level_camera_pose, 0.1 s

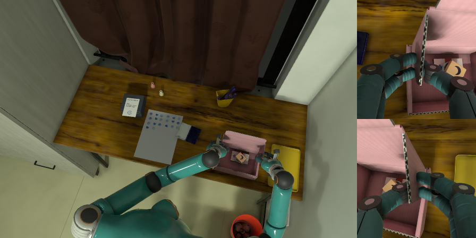R 350 1260 395, -9 74 66, 98 17 -5, 0, tips 0 -7 144, 12 7 144, -12 8 144. L 153 1259 449, 28 80 53, 93 -10 -34, 0, tips 0 8 145, 12 -6 145, -12 -7 145. Base. Camera 2242, -4 90 43, 100 4 0
R588815349491574566598517495000t500500500i500500500m500500500 L538815362528580553593490466000t500500500i500500500m500500500 B500500500

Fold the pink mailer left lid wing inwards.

R586818347493563577598518493000t500520488i500486493m500485493 L539817359530571564594487470000t500476486i500516492m500518492
